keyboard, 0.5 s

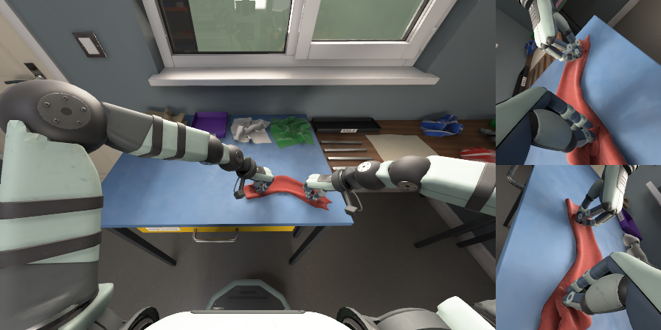R 209 489 285, 0 100 -1, -82 1 58, 0, tips 11 31 105, 14 43 106, 4 43 106, -11 38 103. L 50 490 314, 0 100 0, -96 0 -27, 0, tips 11 -30 105, 17 -41 105, 3 -40 106, -11 -38 102. Base. Head 0 49. Camera 1329, 0 75 66, 100 0 0

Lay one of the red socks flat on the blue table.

R> d3 s3 z32 thumb -3 -41 9 index 1 33 5 middle 0 24 3 ring 0 24 0 L> a4 s1 z32 thumb -2 39 9 index 1 -35 6 middle -1 -30 4 ring 0 -24 0
